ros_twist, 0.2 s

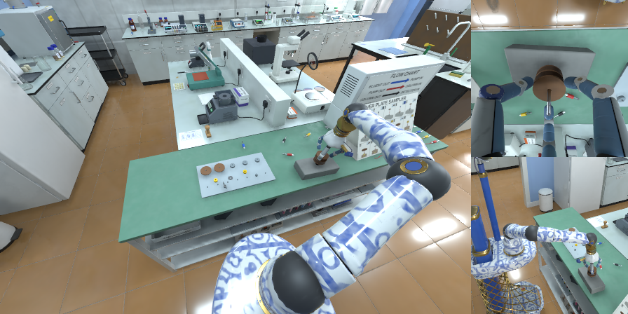R 545 -339 131, 15 2 -99, 33 94 7, 58, tips 0 -38 146, 31 18 146, -34 18 146. Base. Camera 19 143 732, 67 -7 -74, -10 -99 0

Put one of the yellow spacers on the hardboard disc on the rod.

twist: {linear: {x: 0.000, y: -0.001, z: 0.027}, angular: {x: 0.00, y: 0.00, z: 0.00}}
gripper: {position: 0.065}
thumb: {thumb_x: 0.000, thumb_y: 0.000, thumb_z: 0.000}
index: {index_x: 0.007, index_y: 0.007, index_z: 0.000}
middle: {middle_x: 0.000, middle_y: 0.000, middle_z: 0.000}
cmd_vel: {linear: {x: 0.000, y: 0.000}, angular: {z: 0.00}}
